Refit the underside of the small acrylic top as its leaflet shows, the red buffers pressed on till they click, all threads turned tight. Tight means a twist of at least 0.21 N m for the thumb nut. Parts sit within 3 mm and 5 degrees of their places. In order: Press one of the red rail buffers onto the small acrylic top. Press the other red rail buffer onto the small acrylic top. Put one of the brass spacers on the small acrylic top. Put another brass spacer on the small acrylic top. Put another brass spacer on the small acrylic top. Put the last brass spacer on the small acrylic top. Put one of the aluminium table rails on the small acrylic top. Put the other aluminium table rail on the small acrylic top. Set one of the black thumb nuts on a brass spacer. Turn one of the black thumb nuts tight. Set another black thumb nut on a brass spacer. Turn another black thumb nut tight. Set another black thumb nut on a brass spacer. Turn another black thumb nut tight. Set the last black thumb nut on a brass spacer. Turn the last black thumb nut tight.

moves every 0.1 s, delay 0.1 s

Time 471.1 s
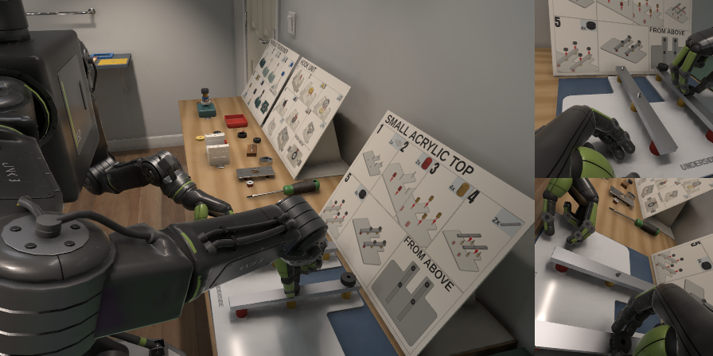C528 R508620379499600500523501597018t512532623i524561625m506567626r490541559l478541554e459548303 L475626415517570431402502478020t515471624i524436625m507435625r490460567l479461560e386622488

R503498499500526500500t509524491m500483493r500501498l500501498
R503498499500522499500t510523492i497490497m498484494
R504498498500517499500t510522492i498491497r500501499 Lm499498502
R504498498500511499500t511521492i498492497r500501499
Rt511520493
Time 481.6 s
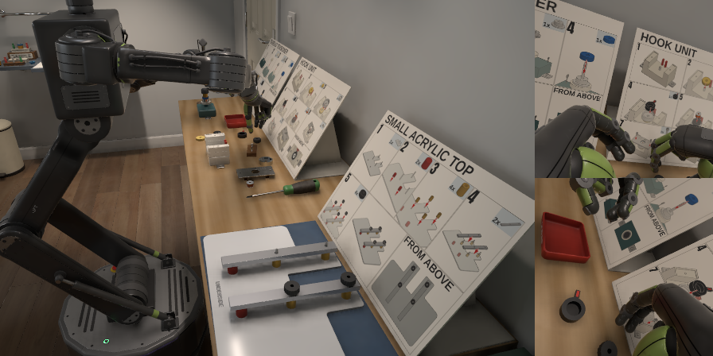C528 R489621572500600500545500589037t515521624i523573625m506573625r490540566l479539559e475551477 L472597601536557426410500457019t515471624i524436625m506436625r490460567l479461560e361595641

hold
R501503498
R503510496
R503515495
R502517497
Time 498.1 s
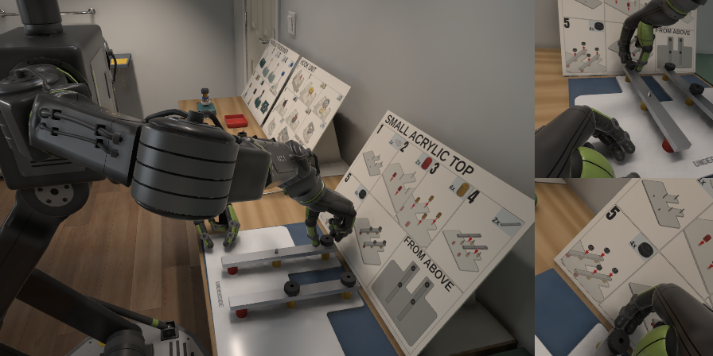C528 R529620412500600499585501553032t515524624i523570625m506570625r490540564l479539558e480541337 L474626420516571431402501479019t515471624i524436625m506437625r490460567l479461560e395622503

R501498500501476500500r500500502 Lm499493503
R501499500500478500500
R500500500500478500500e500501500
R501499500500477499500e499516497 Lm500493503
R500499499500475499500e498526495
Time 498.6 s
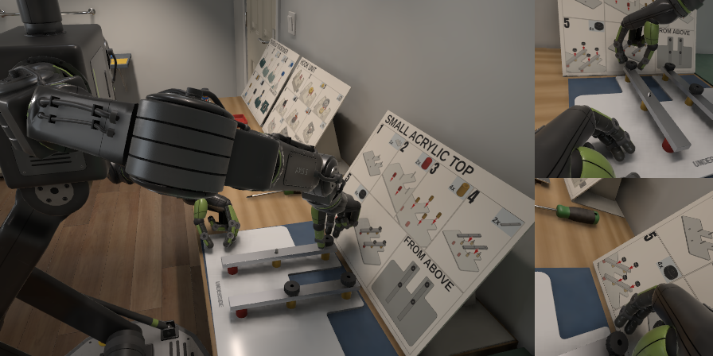C528 R529619412500600500552500585032t515524625i523570625m506570625r490540566l478539560e480535337 L473626420516570431402501479019t515471624i524436625m506436625r490460567l479461560e395622503

R499499500500473500500e499529498 Lm500493503e500499500
R499499500500473500500e502527503 Lm500492503
R500499500500467499500e506529510
R500500500500457499500e513529521
R499501501500449500500
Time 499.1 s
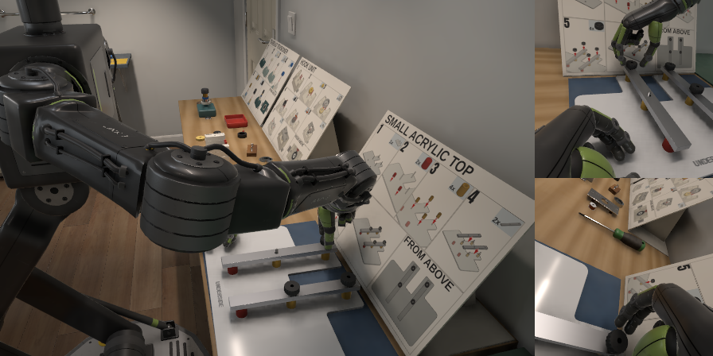C528 R529619411500600500498500600032t515524625i523570625m506570625r490540566l478539560e480550337 L473626420516571431402501479019t515471624i524436625m506436625r490460567l479461560e395621503

R500500502500446500500
R500499502500446499500
R499500501499446499500e522499552 Lm499492503
R500500500499458499500e517492543
R501499501499479499500 Lm499491503
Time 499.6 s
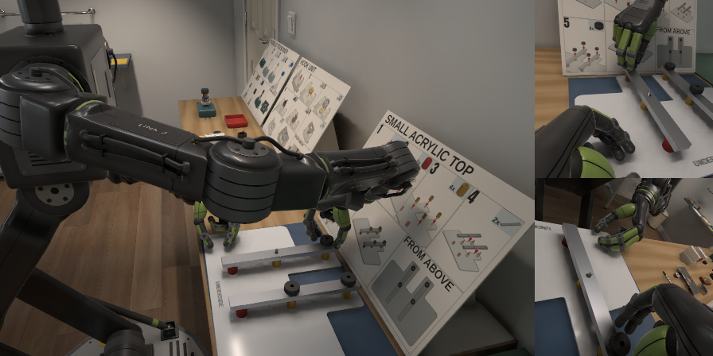C528 R529619412499600502416499554032t515524625i523570625m506570625r490540566l478539560e492557360 L473626420516571431402501479019t515471624i524436625m506436625r490460567l479461560e395622503

hold
hold
hold
hold
R500499501
R500499501 Lm500491504
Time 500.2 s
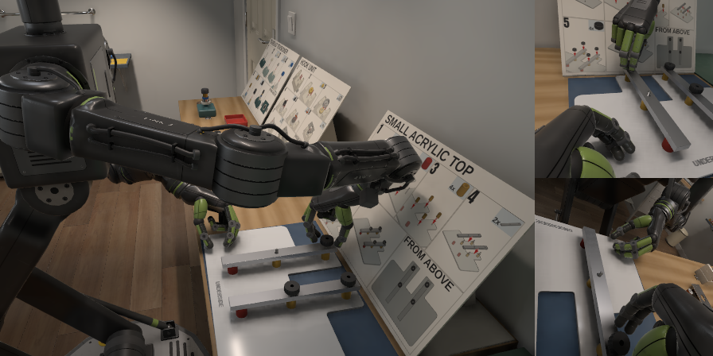C528 R530619411500600501411499545032t515524625i523570625m506570625r490540566l478539560e494555366 L473626420516570431402501479020t515471624i524436625m506436625r490460567l479461560e395621503

R500499501
hold
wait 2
Rt500505500i500496500m500496500
hold
Rt500505500i500496500m500496500
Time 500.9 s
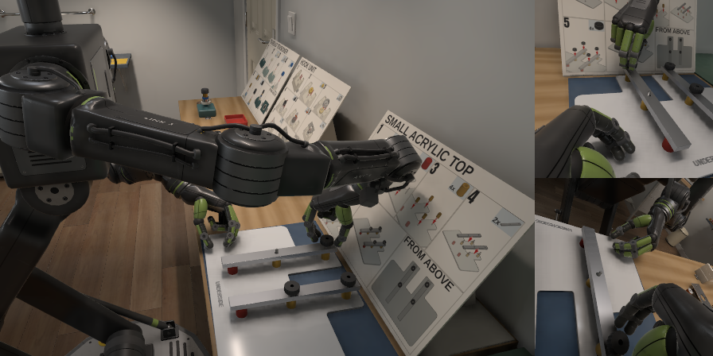C528 R530619412500600501411500545028t515526625i523569625m506569625r490540566l478539560e494555366 L473626420516570431402501479020t515471624i524436625m506436625r490460567l479461560e395621503

Rt500500499i500496500m500496500
Rt500501499i500498500m500499500
Rt501515496i499495499m500495498r500500499l501500499
Rt503529490i499489496m500490495r500500497l501500497
Rt504539483i498483494m499484493
R499499501500512500500t504536484i498484494r500500497 Lm499490504
R499498501500533500500t504534485r500500497l501500497
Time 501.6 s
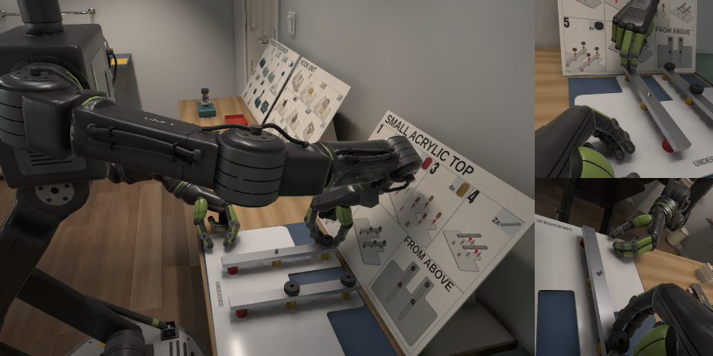C528 R530619411500600501411500545019t515530624i524564625m506565624r490540564l479539557e494555366 L473626420516571431402501479019t515471624i524436625m506436625r490460567l479461560e395621503

R499498500500548500500t504531487i497485495m500486494e481498452
R499498500500553501500t504528489i498487496m500487495r500500497
R500498501500554501500t503525491i498488496m500489496r500500497l500500498
R500498501501554500500t503523492i499489496m500490496l500500498e475489459 Lm500490504
R500498501501548500500t502520493i498490497m500491497r500501498e480481469
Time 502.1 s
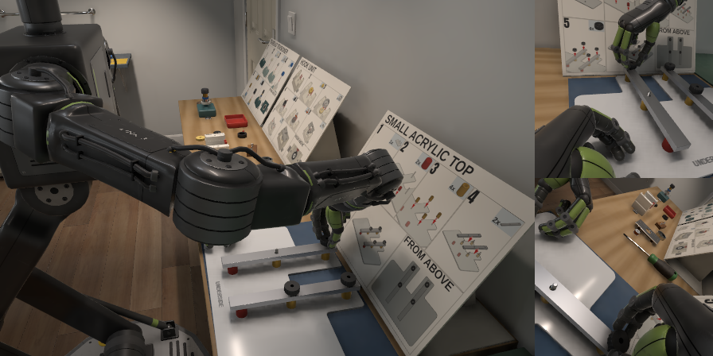C528 R530620412500600499474501596019t516530624i524565625m505564624r491540560l479539554e484554344 L473626420516571431402501479020t515471624i524436625m506436625r490460567l479461560e395621503

R501498501501538500500t501519494i498491497m501492497l500501498
R501498501500532500500t501518494r499501499 Lm500490504
R501498501500530500500r499501499
R501498501501529500500l500501499e498487497
R501498501501528500500t501520493i499490497r500501499
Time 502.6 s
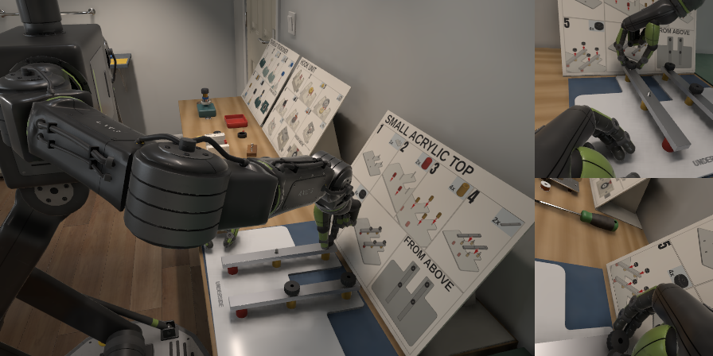C528 R529620412500600499545501590020t516530624i523565625m507565625r490541557l479540552e478546334 L473626420516570431402501479020t515471624i524436625m506435626r490460567l479461560e395621503

R501498501500527500500t501522493m499491496r500501499
R501498501500527500500e502502503
R501499501500533501500
R501498501500539500500i498490497r500502499l500501500 Lm499491503
R501499501500543500500
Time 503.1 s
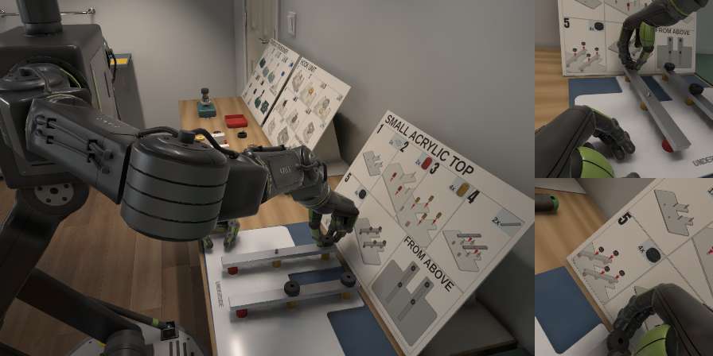C528 R529620412499600500584501554020t515530624i524565625m506565624r490542556l478541551e478545334 L473626420516571431402501479020t515471624i524436625m507435626r490460567l479461560e395622503

R502499501500548500500e519509526
R502499501500552501500t502521493 Lm499492503
R502499501500554501500e524509542
R501500501500555501500
R501500500499555501500e518511543
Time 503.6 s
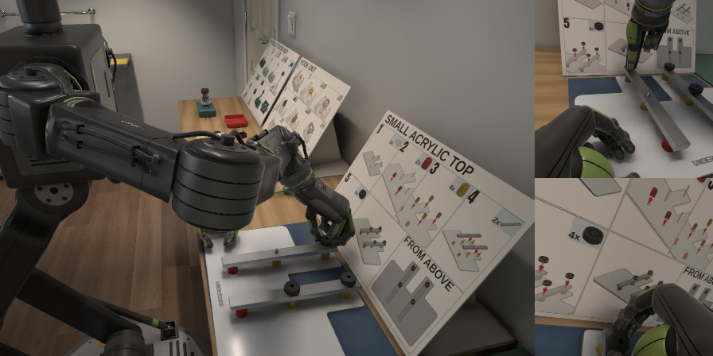C528 R530620412500600501594501466020t515529624i524564625m506564624r490543556l478542551e488551349 L473626420516570431402501479020t515471624i524436625m506435626r490460567l479461560e395621503

R500500500499554501500e515509543 Lm499493502
R500501500499554502500e513498541
R500501500500545502500e510489533
R499500500499524501500
hold
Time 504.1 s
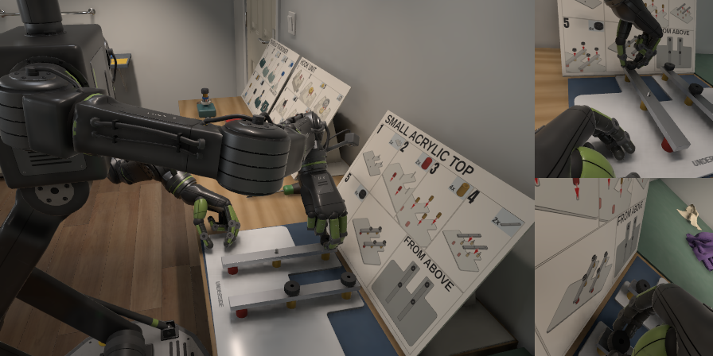C528 R530619412500600500525500403020t515530624i524564625m506564624r490543556l478542551e495552370 L473626420516570431402501479020t515471624i524436625m506435625r490460567l479461560e395622503

R499500500500501501500
Lm500493503
Rt501512497i499495499m500495499
Rt500502500i500499500m500499500 Lm500494503
Rt500498500i500502500m500502500
Rt500496500i500503500m500504500 Lm499494503
Rt500496500i500504500m500504500
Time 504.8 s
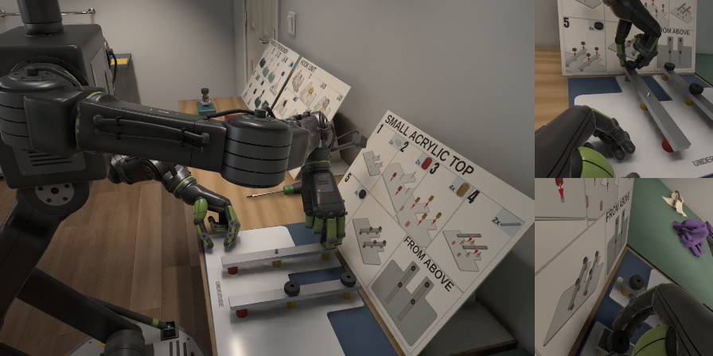C528 R530619412500600500519500402023t515528625i524566625m506566625r490543556l478542551e495552372 L473626420516570431402501479020t515471624i524436625m507435625r490460567l479461560e395622503

Rt500497500m500503500
Rt500497500i500501500m500501500r500499502l500499501
Rr500498504l500498504
R500499500500492500500i500501500r500496505l501497504
R500498500500471499500m500501501r500498506l501499505e498488485
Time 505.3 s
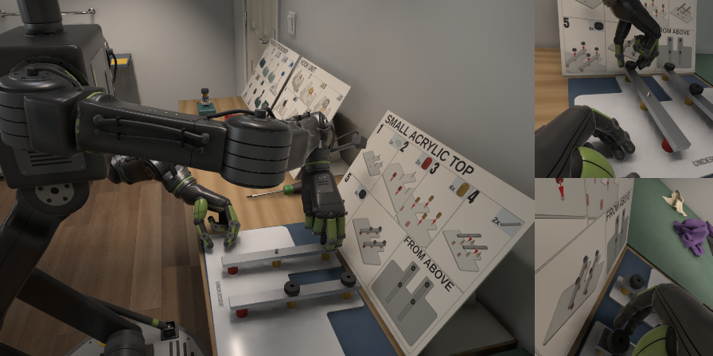C528 R530620412500600500519500402031t515524625i524569625m506569625r490542557l478541552e495552372 L473626420516570431402501479020t515471624i524436625m506435625r490460567l479461560e395622503

R500498500500454499500r500500504
R499498500500448499500r500501503l500500503
R499498500500447499500r500500502e487486461
R499498500500446499500r500500502l500500502 Lm499494503
R499499501500446499500r500500502
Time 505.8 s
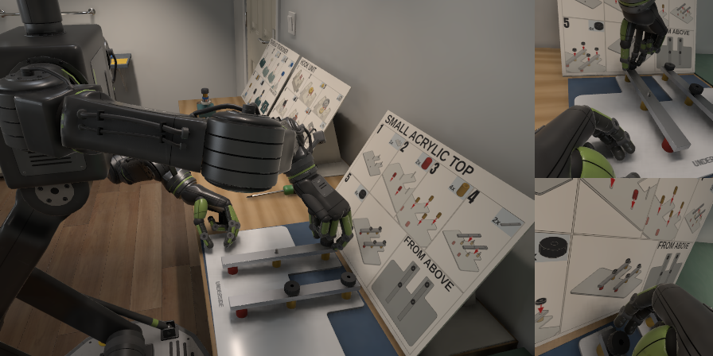C528 R530619412500600500583500445032t515523625i524570625m506570626r490541564l478539558e492545357 L473626420516570431402501479020t515471624i524436625m506435625r490460567l479461560e395622503

R500499500500447499500e477491461
R500498500500449499500
R500498500500453500500e482488475
R500500500500456500500e488483485
R501499500501465499500
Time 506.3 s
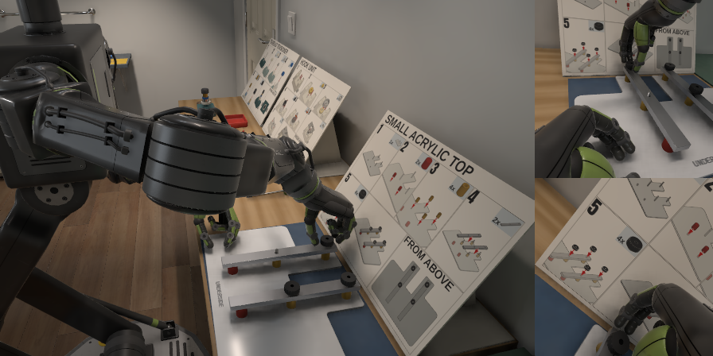C528 R529620412500600499592501538032t515523625i524570625m506570626r490541566l478539559e481540338 L473626420516570431402501479020t515471624i524436625m506435626r490460567l479461560e395621503

R501498500501474500500
R501498500501479500500 Lm499494502
R501499501500480500500
R501499500500480500500
R501499500500479499500e498516495
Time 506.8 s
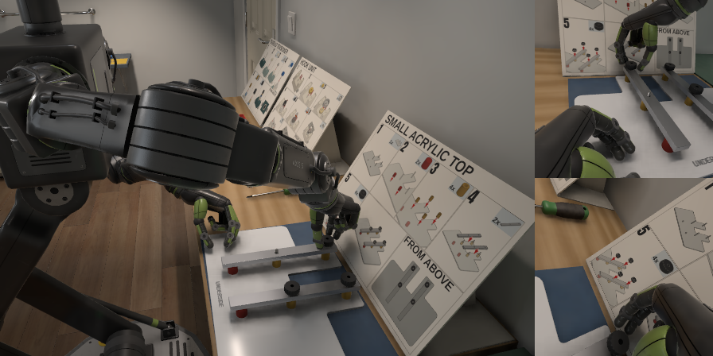C528 R529620412500600500561500579032t515523625i524570625m506570626r490541566l478539559e480533338 L473626420516570431402501479020t515471624i524436625m506435625r490460567l479461560e395621503

R500500500500476499500e496530491
R499500500500474500500e499532495
R500499500500473500500e501528502 Lm500495503
R499499500500467500500e506527509
R500499501500458499500
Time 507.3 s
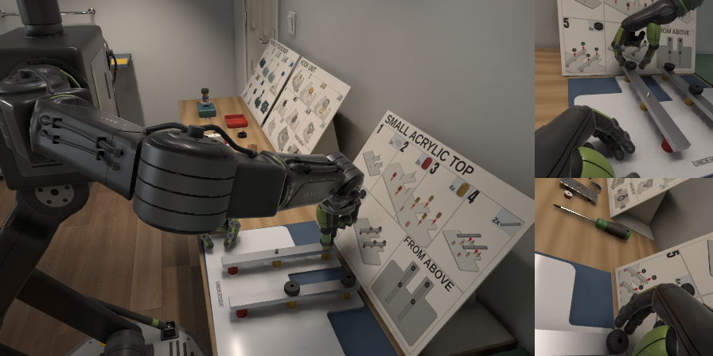C528 R529620411500600500520500598032t515523625i524570625m506570626r490541566l478539559e480546337 L473626420516570431402501479020t515471624i524436625m506435625r490460567l479461560e395622503

R500500501500451499500
R500500501500448499500
R499501501499446499500e525505549
R499501501499446499500
R500499500499457499500 Lm499494502
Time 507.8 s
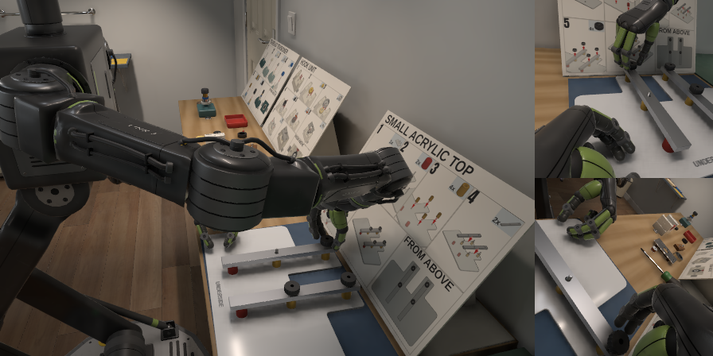C528 R530620411500600501435499576032t515523625i524570625m506570626r490541566l478539559e490554354 L474626420516571431402501479019t515471624i524436625m507436625r490460567l479461560e395622503

R499499500499478500500
hold
hold
hold
hold
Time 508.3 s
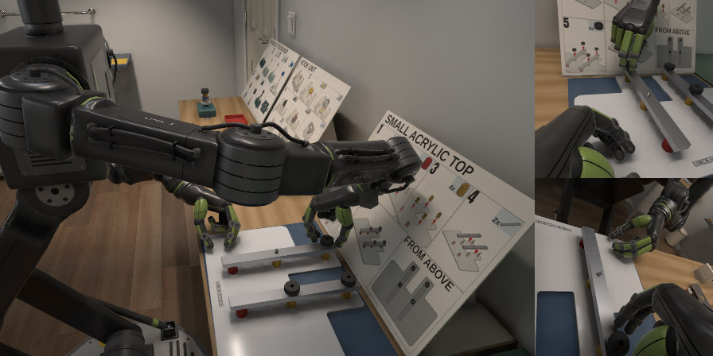C528 R530620411500600501411499546032t515523625i524570625m506570626r490541566l478539559e494554366 L474626420516570431402501479020t515471624i524436625m506435625r490460567l479461560e395622503

Rt500505500i500496500m500495500
Rt500506500i500495500
Rm500494500
R499499500500499500500t500501500i500495500m501496500
Rt501512497i499496499m500495498r500500499
Rt503525492i498490497m500489495r500500497l501500498 Lm499495503
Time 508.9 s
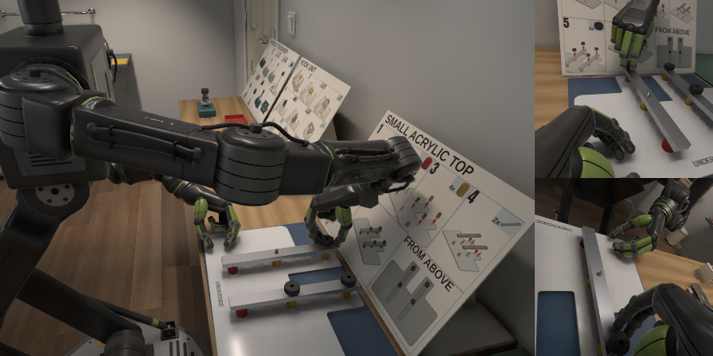C528 R530620411500600501411499545024t515527625i524565625m506565626r490541566l478539559e494554366 L474626420516570431402501479020t515471624i524436625m506436625r490460567l479461560e395622503

R500500501499503500500t503530488i498488495m499487493
R500499501499521500500t502525491i499491497m500489495r500500497l501500497e495498482
R499498501500541500500t501518495i499493498m500490497r500500497 Lm499494503
R499498500501551500500t500516495m500490497l501500498e479496449
R499498500501553500500t500517495r500500497l500500498
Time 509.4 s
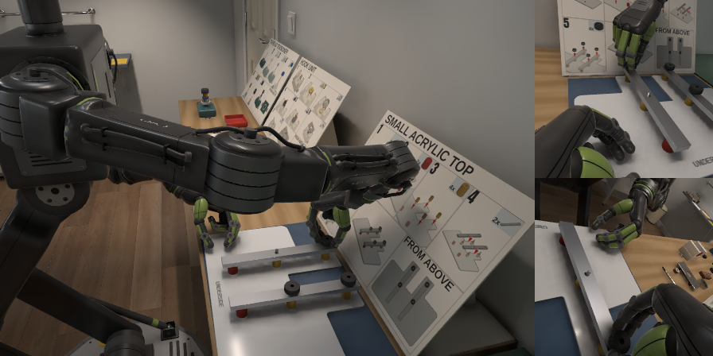C528 R530620411500600499429500570020t516530624i524564625m507565625r490541562l479540556e491554357 L474626420516570431402501479020t515471624i524436625m506436625r490460567l479461560e395622503

R500498501500554500500t501518495i499491498m499489496l500500498
R500498501500553500500e478483464 L499505502
R501498501501544500500t501519494r500501497l500501498 Le498500500
R501498500501534500500t501517495i498493498l500501498
R501498501500529500500t501513496i498495498m500492497 Lm500495502
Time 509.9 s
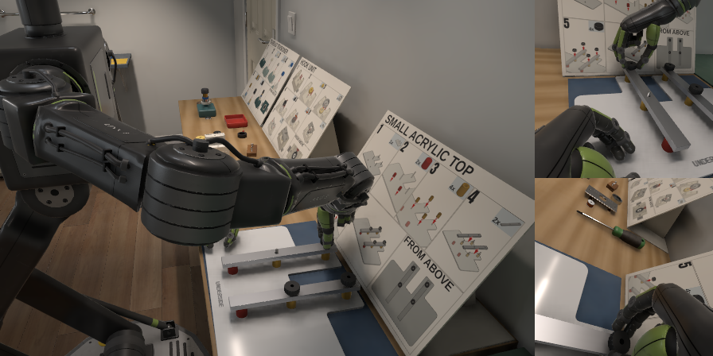C528 R529620412500600500516500599020t515530624i524564625m506565626r490541559l479540553e480547337 L473626420516570431402501479020t515471624i524436625m506435626r490460567l479461560e395622503

R501499501500528500500t500512496r499501499l500501499
R501499501500527500500t500511497r499501499l500501499e497492496 Lm500495502
R500498500500527500500t500508498i500497499m500494498e497502495
R500498500500527500500t500511497i500496499m500493497r500501499
R501499500500527500500t500513497i499494499m499492497
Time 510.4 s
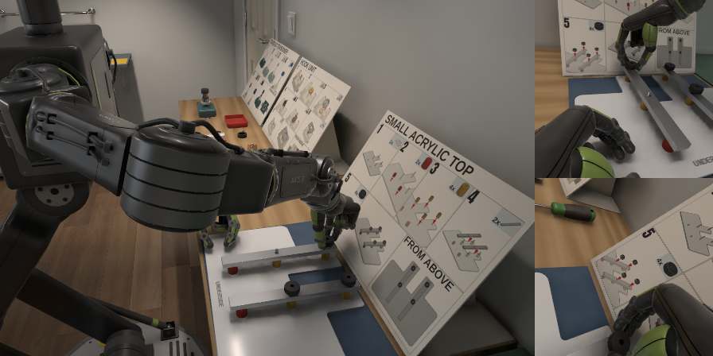C528 R529620412500600500563500577021t515529624i524564625m506565626r490542556l478542551e478543334 L473626420516570431402501479020t515471624i524436625m507435626r490460567l479461560e395622503

R500499501500533500500 Lm499495502
R501499501500539500500i499495499
R501499501500544500500m500492497
R501499500500548501500t500513496e519510527 Lm499496502
R501500500500552501500
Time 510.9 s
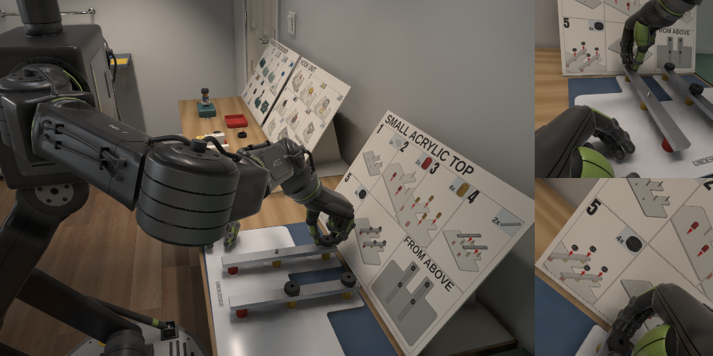C528 R529620412500600500598500522021t515529625i524564625m506565626r490543556l478542551e481549338 L473626420516570431402501479020t515471624i524436625m506435625r490460567l479461560e395622503

R501500501500554501500t500511497m500493498e524508542
R500500500500554501500t501513497
R499500500499554501500t501514496m500493497
R499501500499553502500e514510542
R498501500500553502500t501512497i499497499e513495540 Lm499496502
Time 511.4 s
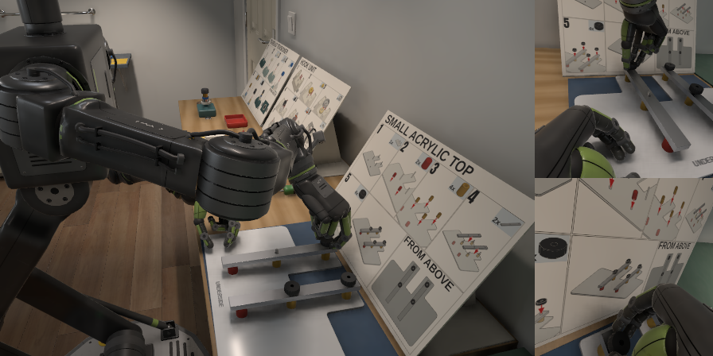C528 R530620412501600501571500430021t514528625i524563625m506565626r490543556l478542551e491555359 L474626420516570431402501479020t515471624i524436625m506435625r490460567l479461560e395622503

R498500500499543501500t502513496i499496498e510486532
R498500501499522501500t502515496i499494498m499491497
Rt501517495i499493498m499490497
R499500500t501519494i498491498m499489496
Rt501520494m500488496
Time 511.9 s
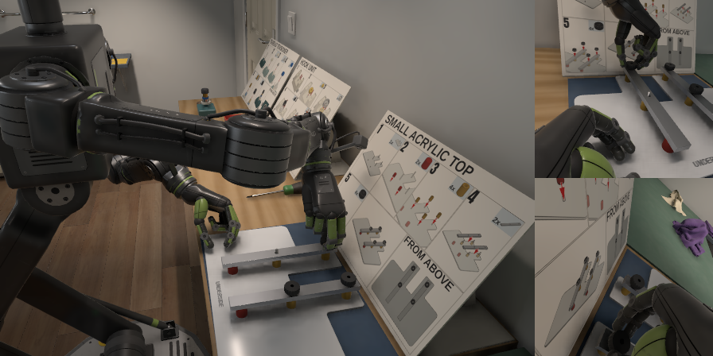C528 R530620412500600499519499402020t516529624i524564625m506565625r490543556l478542551e495552372 L474626420516570431402501479020t515471624i524436625m506436625r490460567l479461560e395622503

Rt500511497i499495499m500494498
Rt500501500i501500500m500499500
Rt500498500i501502500m500502500
Rt500496500i500504500m500504500
Rt500496500i500505500m500505500
hold
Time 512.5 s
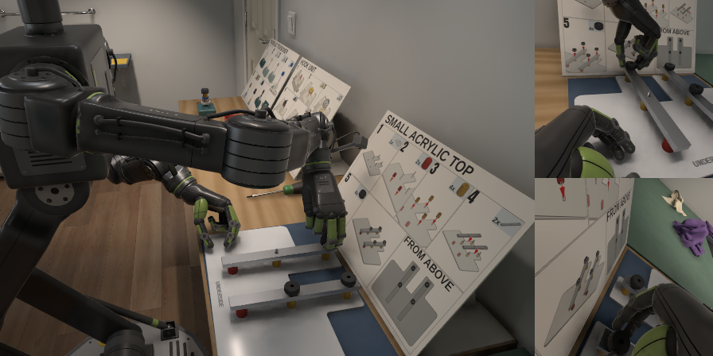C528 R530620412499600500519500402025t516527624i525566625m506567625r490543556l478542551e495552372 L474626420516570431402501479020t515471624i524436625m506436625r490460567l479461560e395622503

Rt500498500i500502500m500502500r500499502l500499501
Rr500497503l500499504
R499498501500490499500i499500500r500498506l500499503
R500498501500469499500t499499500r500499504l501499505
R500498500500453499500i499501500l500500503e494485471
